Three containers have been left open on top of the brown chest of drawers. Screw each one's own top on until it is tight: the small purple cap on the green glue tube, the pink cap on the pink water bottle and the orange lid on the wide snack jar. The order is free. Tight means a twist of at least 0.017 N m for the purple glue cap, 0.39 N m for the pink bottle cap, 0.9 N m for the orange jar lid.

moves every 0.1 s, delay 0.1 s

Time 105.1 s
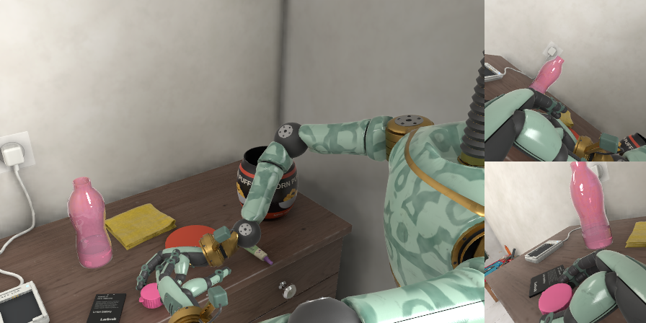C527 R461643400452542423415500553041t513509605i518563605m503560606e527596457 L483620389540509591592500460079t513507604i518416606m503415605e521581319

R490455509500501500500t501523496i500487497m500495497
R488452511t501523496i500487498m500492498
R486452512500501500500i499486497m500491498
R485453513500502500500
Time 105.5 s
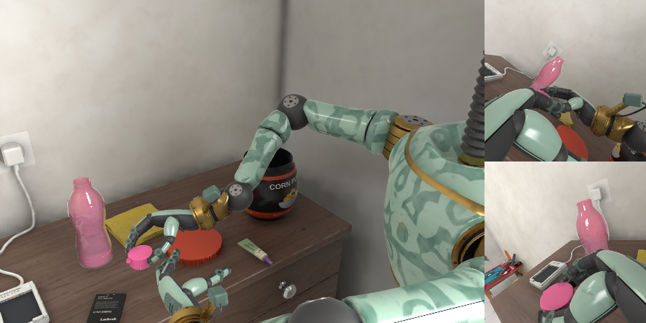C527 R456624404452543424416500554036t513513604i518561605m503561605e528582461 L484619389540509591592500460079t513507604i518416606m503415605e521581319

R484454514500502501500
R481457517500502501500t501522495m501491497
R477462521500502500500
R472471526500502500500
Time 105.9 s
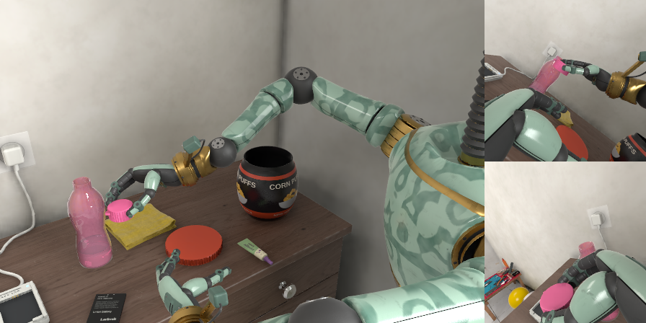C527 R447604412449542425417500556036t513512604i517561605m503561605e531568461 L484619389540509591592500460079t513507604i518416606m503415605e521581319

R467481529500503500500
R467491529500503501500
R470498527500503501500
R477501522
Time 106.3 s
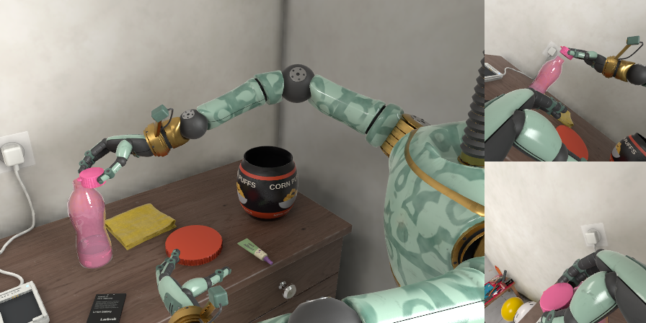C527 R432597424447542426419500559036t513512604i517561605m503561605e528565455 L483619389540509591592500460079t513507604i518416606m503415605e521581319

R485501514
R494501506
hold
hold
